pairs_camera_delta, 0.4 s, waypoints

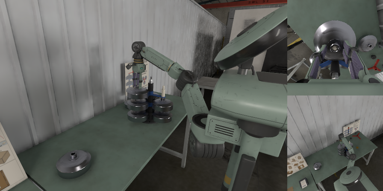R -37 -71 1070, -3 94 35, -47 -32 82, 48. Base. Camera 568, 2 -94 -33

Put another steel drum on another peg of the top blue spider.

position x=-3 y=-18 z=-10 rotation rx=+4.0 ry=-3.0 rz=+6.3 | base forward=+0 left=+0 turn_left=+0.0
